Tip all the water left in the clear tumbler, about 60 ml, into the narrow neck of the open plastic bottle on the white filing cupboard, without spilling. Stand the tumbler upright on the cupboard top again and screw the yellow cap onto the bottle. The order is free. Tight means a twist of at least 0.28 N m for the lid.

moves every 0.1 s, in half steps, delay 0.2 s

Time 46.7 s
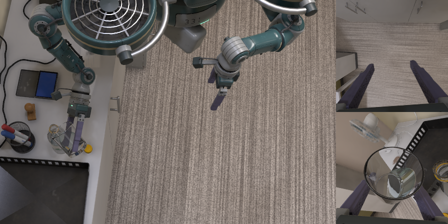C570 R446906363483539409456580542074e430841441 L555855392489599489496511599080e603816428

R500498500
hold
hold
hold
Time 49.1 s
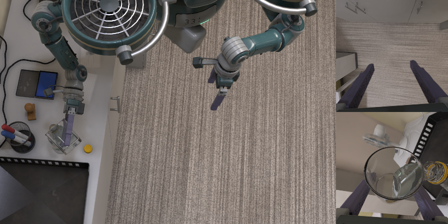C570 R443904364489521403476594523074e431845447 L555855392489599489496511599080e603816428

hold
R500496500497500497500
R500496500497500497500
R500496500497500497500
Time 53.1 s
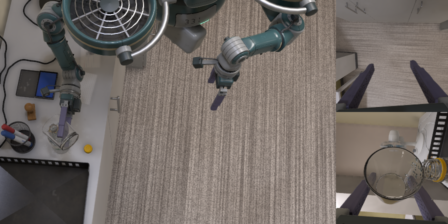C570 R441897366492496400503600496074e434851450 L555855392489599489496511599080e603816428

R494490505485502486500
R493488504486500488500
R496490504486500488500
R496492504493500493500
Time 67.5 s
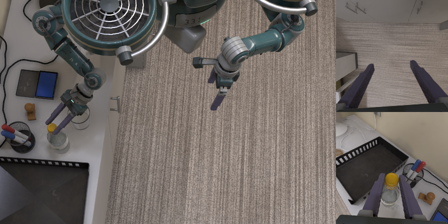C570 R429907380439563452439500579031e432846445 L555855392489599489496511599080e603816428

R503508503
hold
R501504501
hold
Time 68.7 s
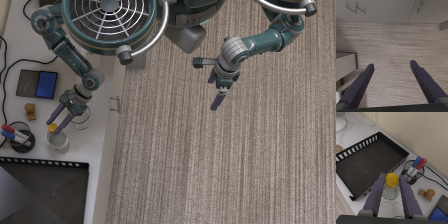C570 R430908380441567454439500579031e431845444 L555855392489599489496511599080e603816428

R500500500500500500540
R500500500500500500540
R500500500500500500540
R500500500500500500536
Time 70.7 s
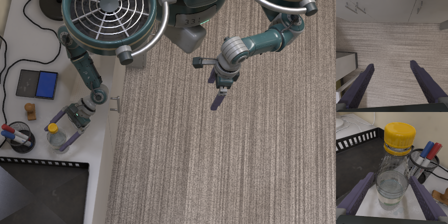C570 R428937379433552447438500579080e448866446 L555855392489599489496511599080e603816428

R499506501500500500496
hold
R500500500500500500496
hold
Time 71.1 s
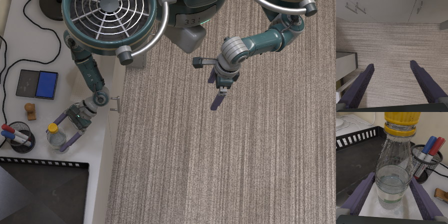C570 R428940379432550446438500579073e452869445 L555855392489599489496511599080e603816428

R500500500500500500496
hold
R500500500500500500496
hold
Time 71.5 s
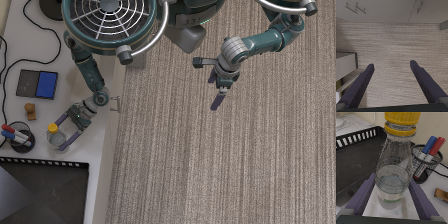C570 R428940379432550446438500579065e452869445 L555855392489599489496511599080e603816428

R500500500500500500496
hold
R500500500500500500496
L500500500500498500470
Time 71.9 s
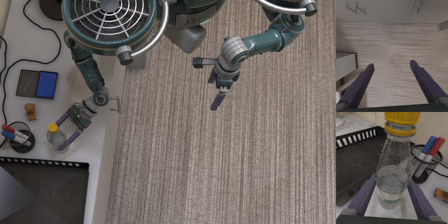C570 R428940379432550446438500579060e452869445 L555855392489599489496511599080e603816428

R501494499500498503506 L500500500501484501500e505490503
R504486499497496505500 L500500500504464504500
R514474498494492514500 L500500500507440507500
R528468499492490518506 L500500500509422510500e500494500
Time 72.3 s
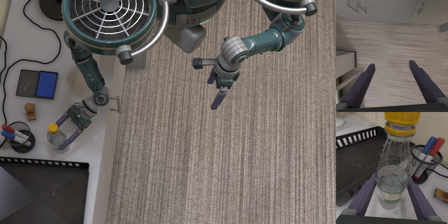C570 R428939379432549446438499578060e452869445 L555855392489599488489510599071e603816429

R554462497490486522500 L500500500509410510500
R578458497487484525500 L500500500509408510500
R596458497486484526500 L500500500509408510500
R609462496486484526500 L501500499511408512500
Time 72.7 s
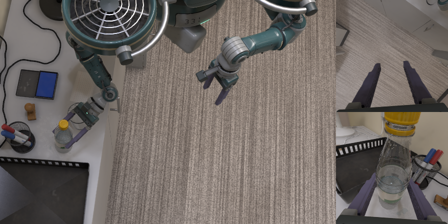C570 R436933378431537438432495573059e454870446 L555855392489599488439502579050e604814429

R615466496489482526500 L501500499511408512500
R615468496489484523500 L500500500509410510500
R612470496489484523500 L499500501508420509500
R608472497490486522500 L500500500507436507500
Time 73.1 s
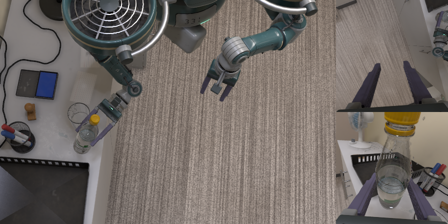C570 R458925378434519427425488565059e465875447 L555855392489599489404492527050e604814429

R592474498490486519500 L492506500507458507500
R577476498492488515500 L480512502504474507500
R554482497494492514500 L460522504502478511500
R538488498495494510500 L445528504502474517500
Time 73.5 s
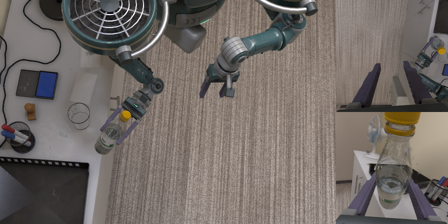C570 R477920377439506421422482560059e479878445 L554855392489599489401487489050e604814429

R520492498497496505500 L433536506502470520500
R507496499 L427536509502466520500
L424538509503466521500
L424536509503466521500
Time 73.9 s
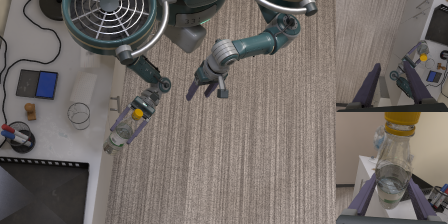C570 R485917377442499418420479556059e486878444 L544860392481597487407478472050e601819428

L426536507503466521500
L429536508503466521500
L429538505503464521500
L433538504503466521500
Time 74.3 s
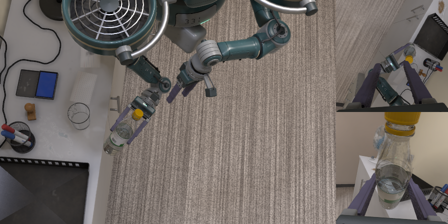C570 R485917377443499418420479556059e486878444 L527869394469594483422465447050e596825426

L436538501503466521500
L442540498503466521500
L449540494502466520500e472550511
L455540492503468519500
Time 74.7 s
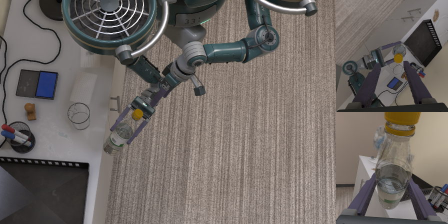C570 R485917377443499418420479556059e486878444 L514877395461589477443457430050e590833426

L469530490502474514500
L481522490499482511500
L490512495500490506500
L496506498
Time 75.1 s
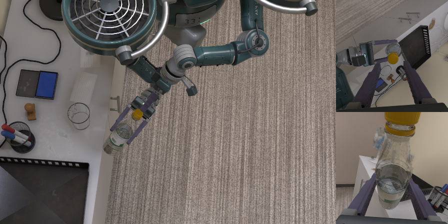C570 R485917377443499418420479556059e486878444 L506884393456585470464453420050e584842428

hold
hold
L493514495
L485526489
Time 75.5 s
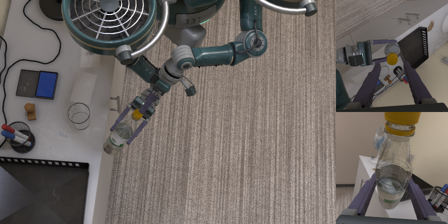C570 R485917377443499418420479556059e486878444 L505885393456584469467452419050e584844429

L479534486
L479536486499500499500
L484532488
L486524491
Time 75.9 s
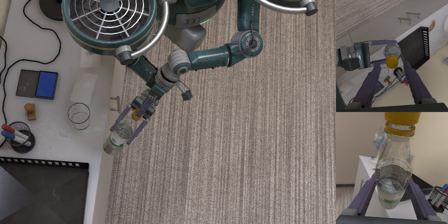C570 R485917377443499418420479556059e486878444 L503889391456584469467452419050e581845430

L492514494
hold
hold
L500498500500500500460
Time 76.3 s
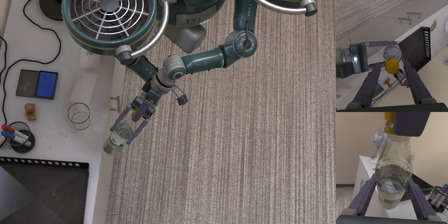C570 R485917377443499418420479556059e486878444 L500894389456584468467452419050e577846430

L500498500500500500460
L500500500500500500460
L500500500
L500500500500500500460
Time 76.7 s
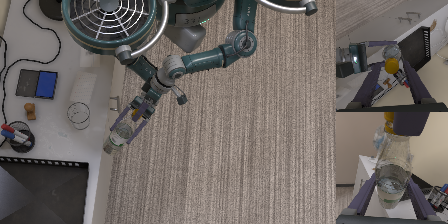C570 R485917377443499418420479556059e486878444 L500894389456584468467452419049e577846430

hold
hold
hold
hold
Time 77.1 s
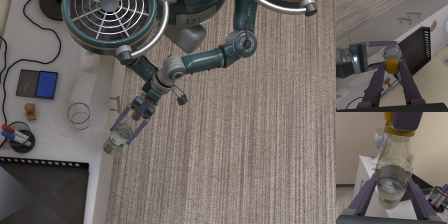C570 R485917377443499418420479556059e486878444 L500894389456584468467452419030e577846430

hold
L500500500488522492500
L500500500475548482500
L501500499462574472500
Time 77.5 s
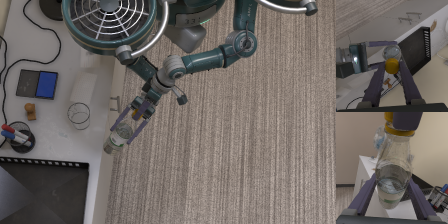C570 R485917377443499418420479556059e486878444 L500894389456584468466452419030e577846430

L500500497454588466500
L500500500450598462500
L500500500450596462500
L500500500450598462500
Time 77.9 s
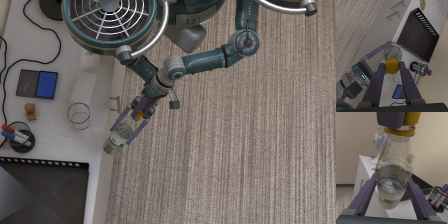C570 R485917377443499418420479556059e486878444 L500894389456584468424447464030e578842428

L501500499451598463500
L501500499450598462500e495460488
L501500499448598460500
R499498501499500501500 L501500499450598462500
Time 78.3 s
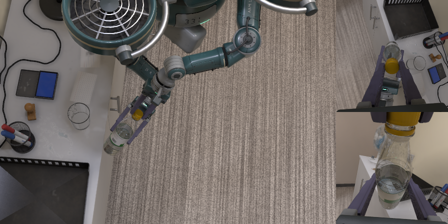C570 R485917377443499418420479556059e486878444 L499895389456584469413469539030e578836426

L501500499450598462500
L501500499448598460500
L501500499448596460500
L503500497448596460500
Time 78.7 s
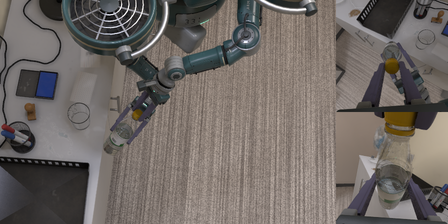C570 R485917377443499418420478556059e486878444 L499895389455584469450505587030e577829424

L503502497447598462500
L502502496445598460500e492488500
L502500496448596460500e494502500
L502500496447598459500e499502501
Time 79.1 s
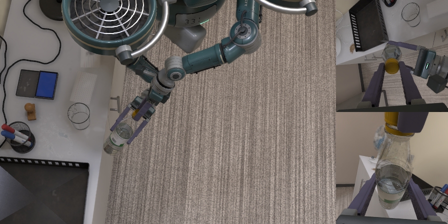C570 R485917377443498418420478556059e486878444 L499895389455584469528546584030e575823424

L502500496447598462500e497498500
L502500496445598460500e494500500
L502502496447596462500
L500500497451588466500e497502500
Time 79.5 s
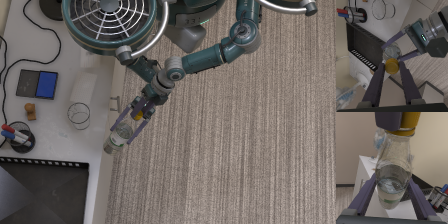C570 R485917377443499418420479556059e486878444 L499895389455584470577554534030e575823424

L502500496456578469500
R500500500 L502500496464562475500e497500500
L502500496471548480500e500506500
L502500496478534485500
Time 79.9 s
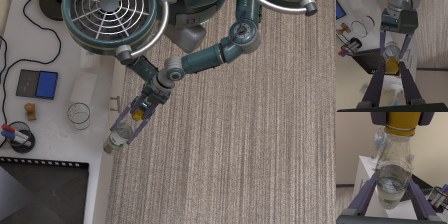C570 R485917377443498418420478556059e486878444 L499895389455584470587534465030e575823424

L502500496484526488500
L502500496485522489500
L502500496488518492500
L502500496489514494500
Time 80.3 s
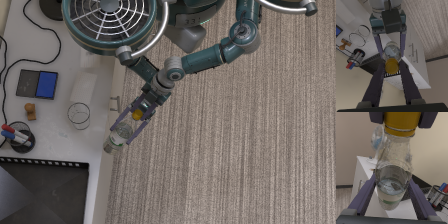C570 R485917377440498420422480559060e487878443 L499895389456584470577519440031e575824424

hold
hold
L500500500500500500500
hold
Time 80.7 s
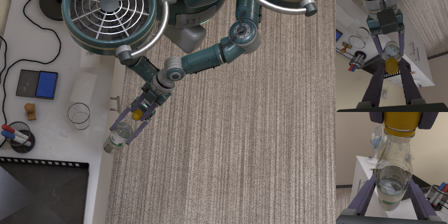C570 R485917377440498420422480559060e487878443 L499895389455584469575516436030e575823424

hold
hold
hold
L500500500500500500500
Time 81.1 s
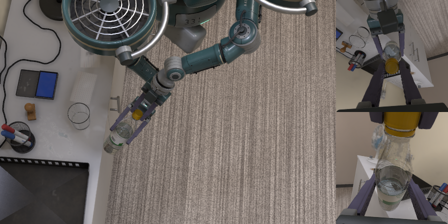C570 R485917377441499419421479558060e487878444 L499895389456584470576517437030e575823424

hold
hold
hold
L500500500499502499520
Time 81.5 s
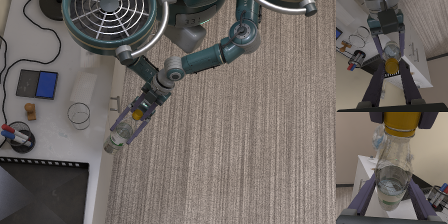C570 R485917377441499419421479558060e486878444 L499895389456584470576518438030e575823424

hold
hold
hold
hold
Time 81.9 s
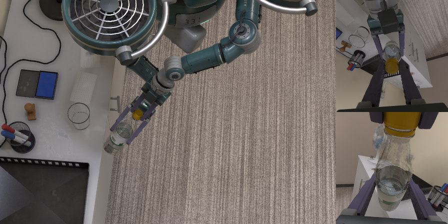C570 R485917377442499419421479557060e486878444 L499895390456584469577518438030e575823424

hold
hold
hold
hold
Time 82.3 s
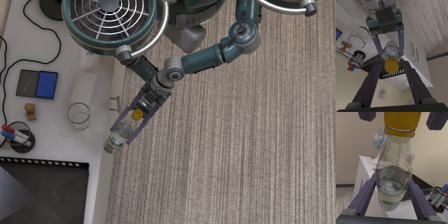C570 R485917377443498418420479556060e486878444 L499895389456584469576517437050e575823424

hold
L508484503
L521466508
L540452512
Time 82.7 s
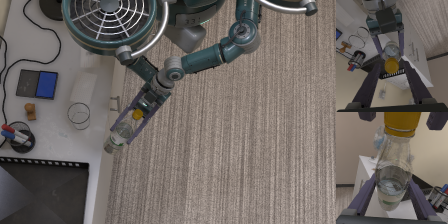C570 R485917377443498418420479556060e486878444 L499895389456584469576517437050e575823424

R497500500 L553448514
R482504500502504496500 L552454513e565474506
R460510501505506490500 L538466509e552494507
R431516501506510486500 L521484505
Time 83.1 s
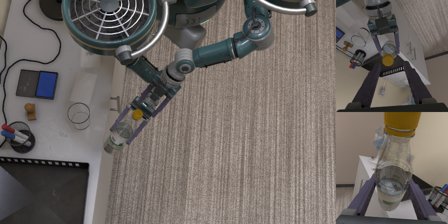C570 R485918377443499418420479556060e486878444 L508886392456584469576517437050e583816424

R408520502508514482500
R392522503510516478500 L500500500
R387522502511516477500
R384520502510514478500
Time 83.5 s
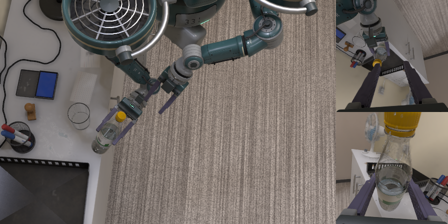C570 R470921377437510423423484562060e476878445 L512882393456584469576517437050e590816424

R387522502510514478500
R388526504511516477500
R394530504511518474500
R406536504513520472500
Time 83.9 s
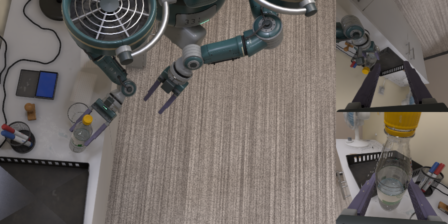C570 R447926378432526431427492568060e460873448 L511882393456584469576517437050e590816424

R428538503513518472500
R455536503510516478500
R477528504508510485500
R494524503
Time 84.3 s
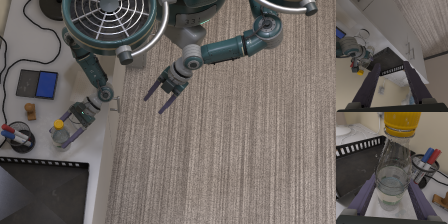C570 R430934378431545443436499577060e451868447 L511882393456584469576517437050e590816424

R496520501
R500518500500500500500
R501514499
hold
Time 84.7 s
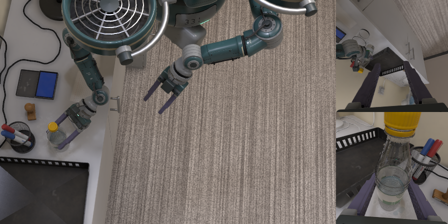C570 R428939379432550446438500579060e451868446 L511882393456584469576517437050e590816424

R501504501
hold
hold
R500500500500500500500
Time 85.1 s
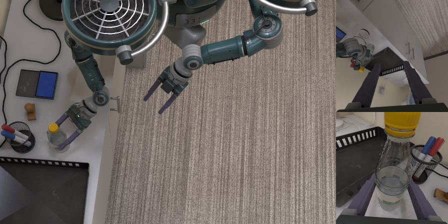C570 R428940379431549446438500579060e453869445 L511882393456584469576517437050e590816424

hold
hold
hold
hold
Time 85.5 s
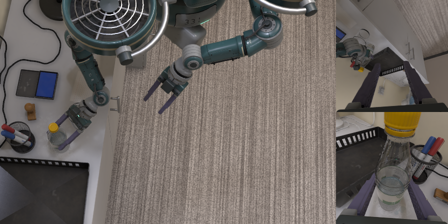C570 R428940379431549446438500579060e453869445 L511882393456584469576517437050e590816424

hold
hold
hold
R500500500500500500521
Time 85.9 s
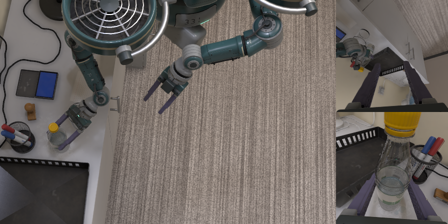C570 R428940379431549446438500579060e453869445 L511882393456584469576517437050e590816424

hold
hold
hold
hold
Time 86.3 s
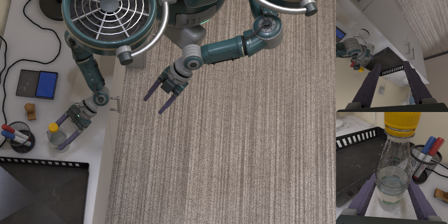C570 R428940379431549446438500579062e453869445 L511882393456584469576517437050e590816424

hold
hold
R507496505501500499500
R518490514
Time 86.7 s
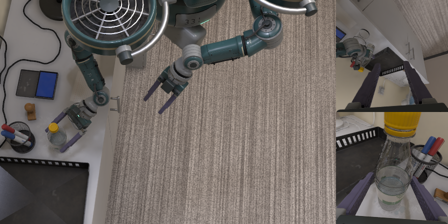C570 R428940379431549446438500579080e453869445 L511882393456584469576517437050e590816424

R531478526
R546466536
R553454541
R552448540
